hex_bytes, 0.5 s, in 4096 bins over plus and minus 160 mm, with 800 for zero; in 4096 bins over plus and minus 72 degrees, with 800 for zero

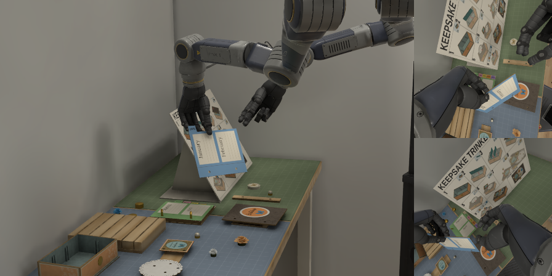R 102 424 1930, -56 60 -57, -25 53 81, 16, tips 15 31 125, 24 62 125, 6 62 126, -10 40 66, -21 39 60. L -8 441 1854, 32 86 -40, 33 -50 -80, 0, tips 15 -39 124, 22 -52 125, 4 -51 124, -12 -49 122, -27 -51 109. Base. Camera 678, -1 24 97, 100 2 0

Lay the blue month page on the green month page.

85778487781D7DC765D3D8008008008008008008008008008008008008008008007F9800803800800800FFF800800800800800800800800800800800800800800800800800800
